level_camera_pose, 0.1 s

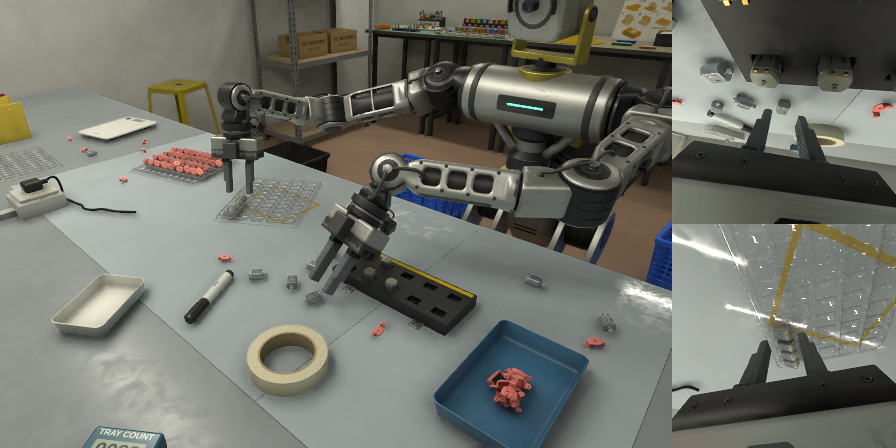R -236 440 991, -4 98 -17, 98 0 -22, 39. L -28 447 623, -55 77 -34, 53 0 -85, 34. Base. Camera 486, -1 48 88, 100 2 0
R441610498496598483598500478039 L493612406445577466553500415034 B500500500

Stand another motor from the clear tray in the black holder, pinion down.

R441613498 L492614406446577466553500415034
